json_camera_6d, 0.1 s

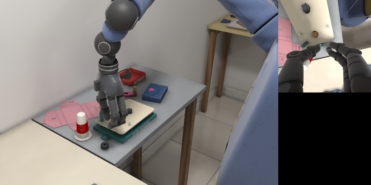R -94 87 997, -1 87 49, 57 41 -71, 26, tips 0 -25 176, 15 23 177, -15 23 177. Camera 653, 1 -87 -49
{"arm": {"position": [-0.094, 0.087, 0.997], "rotation": [0.824, -0.270, 0.498, 0.566, 0.411, -0.714], "gripper": 0.026, "thumb": [0.000, -0.025, 0.176], "index": [0.015, 0.023, 0.177], "middle": [-0.015, 0.023, 0.177]}}

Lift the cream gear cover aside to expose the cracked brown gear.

{"arm": {"position": [-0.072, 0.056, 1.035], "rotation": [0.724, -0.338, 0.601, 0.689, 0.365, -0.626], "gripper": 0.029, "thumb": [0.000, -0.027, 0.177], "index": [0.015, 0.025, 0.178], "middle": [-0.015, 0.025, 0.178]}}
